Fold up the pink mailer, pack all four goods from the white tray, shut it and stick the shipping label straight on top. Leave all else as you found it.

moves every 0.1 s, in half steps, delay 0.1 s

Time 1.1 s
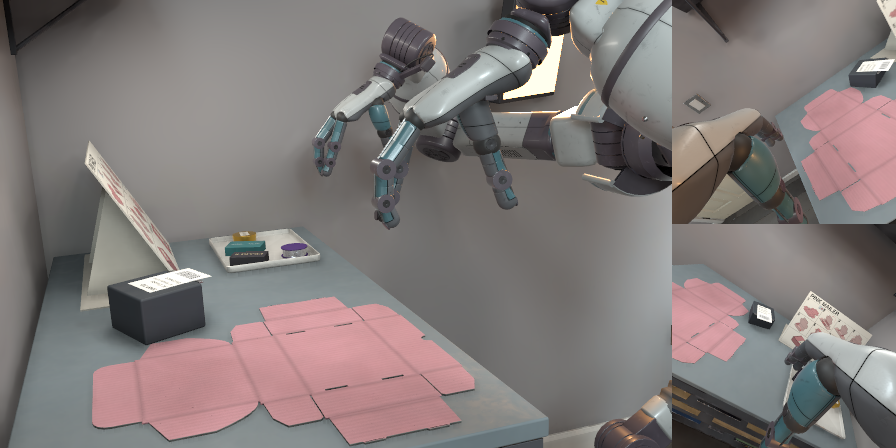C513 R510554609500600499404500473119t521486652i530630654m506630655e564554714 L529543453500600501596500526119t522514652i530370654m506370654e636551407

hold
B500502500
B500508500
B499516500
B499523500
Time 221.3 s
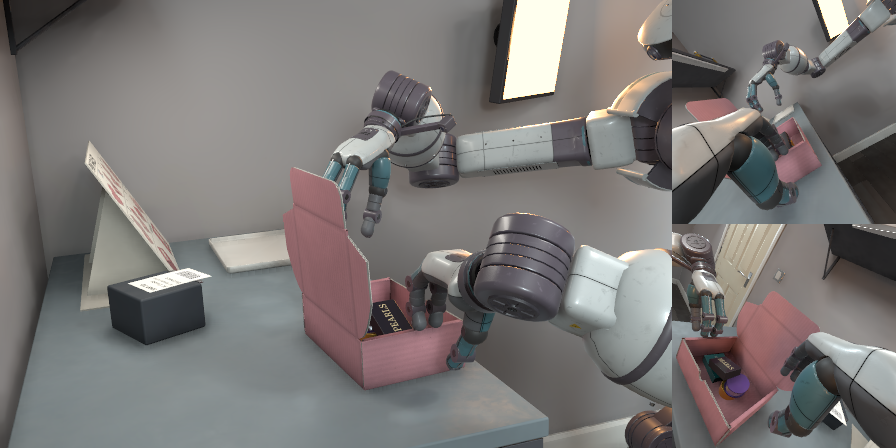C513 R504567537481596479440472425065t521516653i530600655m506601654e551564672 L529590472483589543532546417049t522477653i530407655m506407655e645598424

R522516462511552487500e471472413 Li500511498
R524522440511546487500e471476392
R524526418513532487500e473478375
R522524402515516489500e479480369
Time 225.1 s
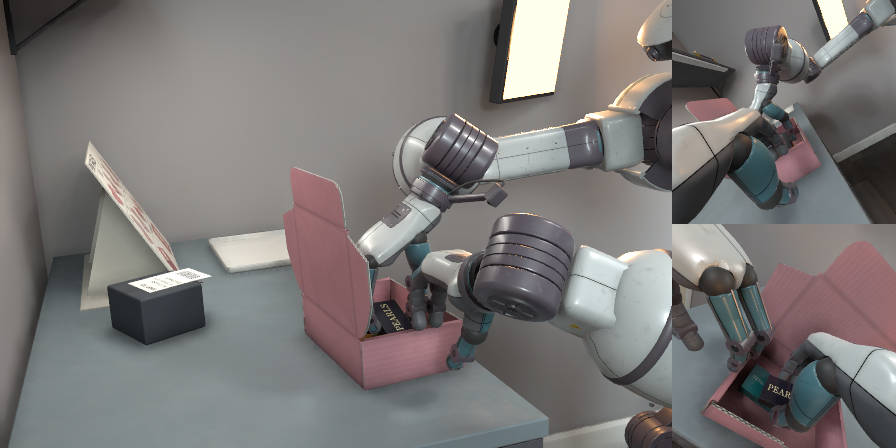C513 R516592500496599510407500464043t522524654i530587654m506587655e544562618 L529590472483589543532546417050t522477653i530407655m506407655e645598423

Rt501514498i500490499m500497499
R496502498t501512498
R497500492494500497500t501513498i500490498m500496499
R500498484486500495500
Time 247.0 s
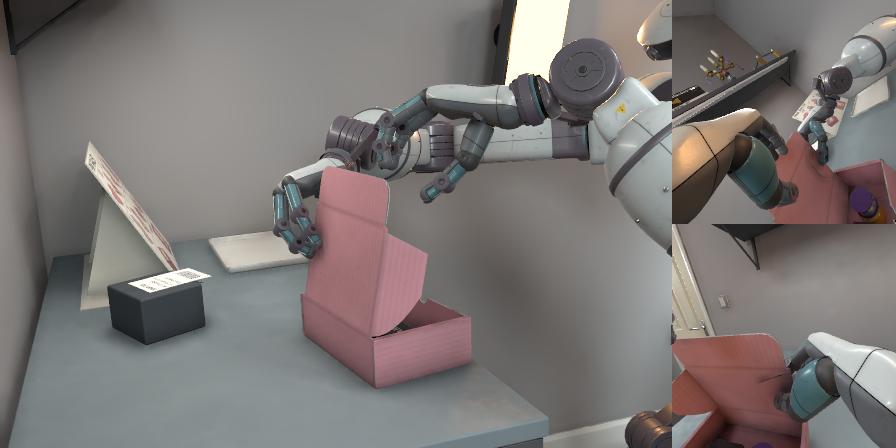C513 R490569517513572431410480462000t523543652i534563653m507565652e550556670 L523541499438578506569558456050t522477653i530407654m506407654e636587423

Ri495482491m500489494 L476462520516444500500
L472468517514444499500
R498504500 L465482512514444499500
Rt504523492i504483493m501489493 L457496508514446499500
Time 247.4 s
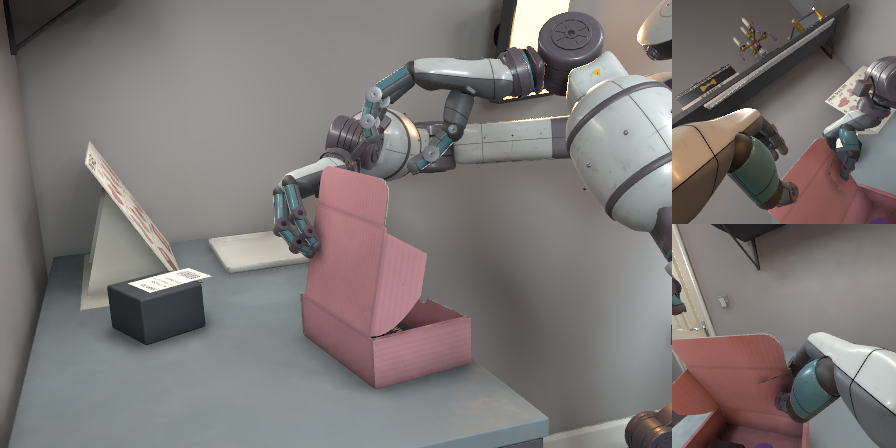C513 R490569517513571431410480462001t521544652i528564653m506565652e550556670 L519533502439579493579560489050t522477653i530407654m506407654e616584433

L452510501514448497500
L452518497512452497500
Rt500523492i495482491 L470514497506470499500
L490508499
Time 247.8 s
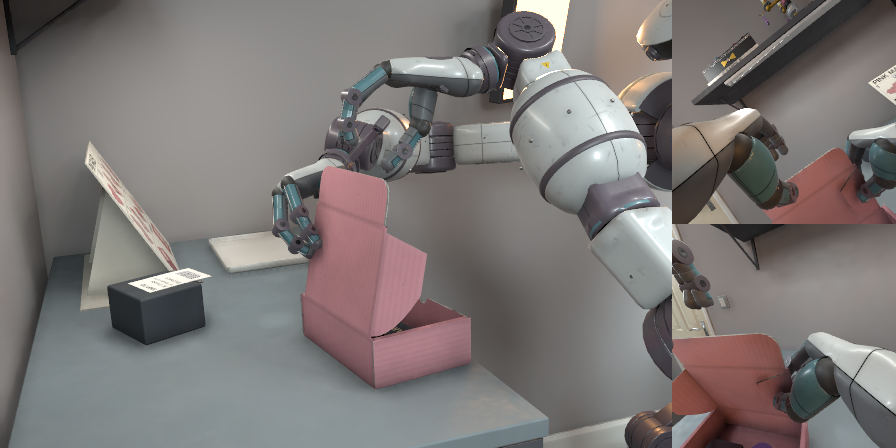C513 R490569518513571431410480462000t524543653i535562654m506564651e550556670 L509533502446582479576558531050t522477653i530407654m506407654e600581446

hold
Rt499525491i491483491
hold
hold
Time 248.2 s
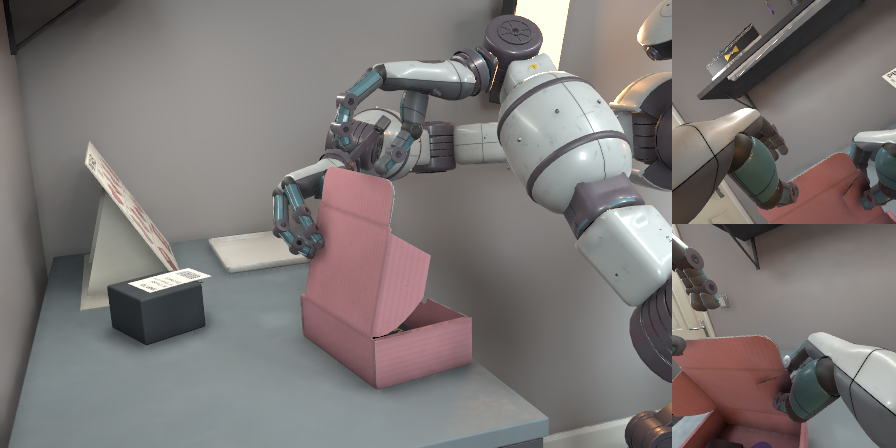C513 R490569517513572431410480462000t524542653i537561653m506564651e550556670 L508534502447582476574558534050t522477653i530407654m506407654e598581448

L498504500t500499500
L498514500498498504500t500496500i500503500m500504500
L498528498495496508500t500495500i500504500m500505500
L498536498495498510500t500495500i500504500m500505500
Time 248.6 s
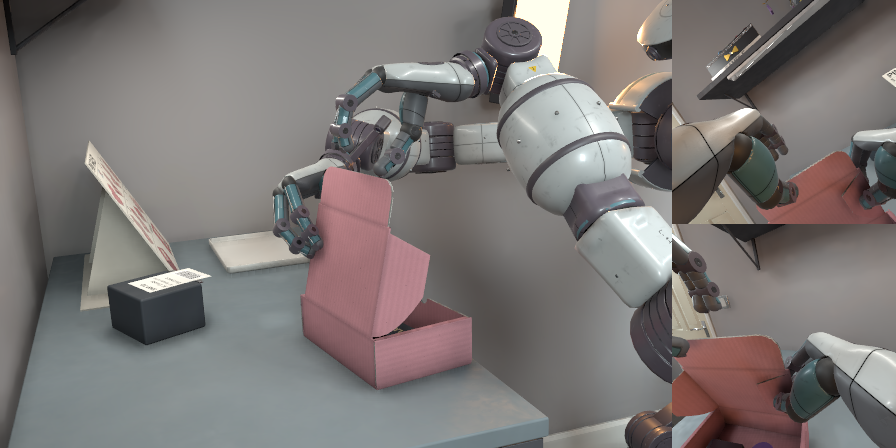C513 R490569517513571431410479462001t523542653i533562653m506565651e550556670 L508535502447581476573559534048t522476653i530407654m506408654e599582448

L498534498495498510500t500496500i500504500m500505500
L498534498495496510500t499496500i500504500m500505500e521520488
L500532500495496510500t499496500i500504500m500505500
L502522500495498512500t500496500i500504500m500505500
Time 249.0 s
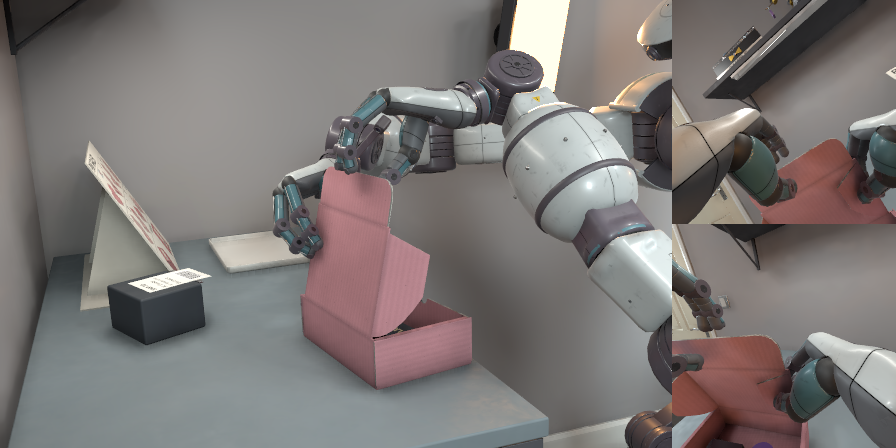C513 R490569517513571431410479462001t523542653i533562653m506564651e550557670 L508542501442576471568565534037t522471653i529413654m506414654e603587445

L502512500493500511500t500496500i500504500m500505500
L502504502493500513500t500495500i500504500m500505500
L504504504493500513500i500504500m500505500
L504504502493500513500t500496500i500504500m500505500
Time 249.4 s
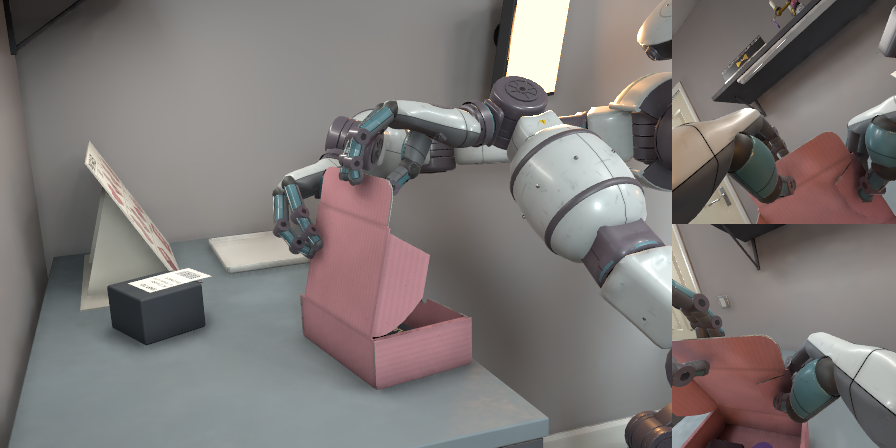C513 R490569517513571431410479462001t523542653i533562653m506564651e550557670 L508545501436569467562572531026t521466653i529417654m506420654e607591443

L504504502492500515500t500495500i500504500m500505500
L511512507490500523500t500495500i500504500m500505500
L521520510485500531500t500495500i500505500m500500499e542530480
L525526513482500534500t500495500i500505500m500499499e548532479
